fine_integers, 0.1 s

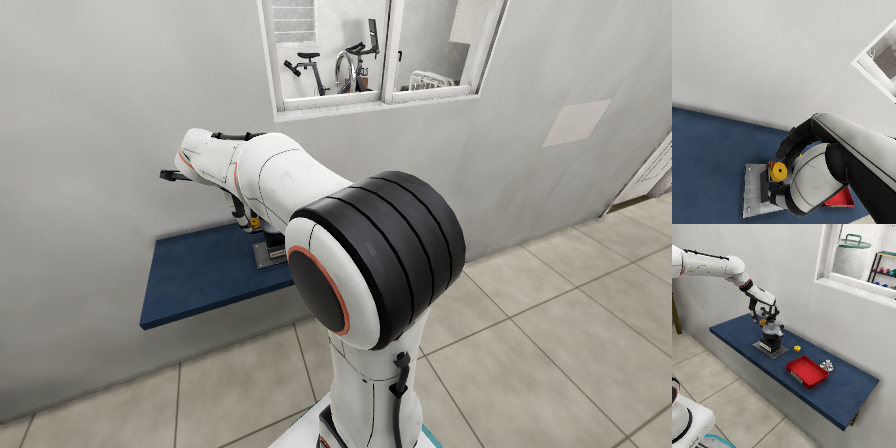R 608 -79 149, 1 -1 -100, 68 -73 1, 44, tips 21 34 177, 34 99 178, 9 99 178, -14 57 94, -30 55 84. Base. Camera 7 103 613, 60 -48 -64, -63 -78 0
60791,-7944,14893,29142,11412,38,4357,2127,3411,17688,3367,9883,17775,888,9913,17832,-1387,5659,9371,-3018,5549,8434,0,0,0

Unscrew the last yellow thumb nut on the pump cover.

60791,-7952,14889,29142,11424,27,3547,2127,4111,17688,3367,9383,17876,888,9313,17832,-1393,5673,9374,-3005,5566,8374,2,-3,-1
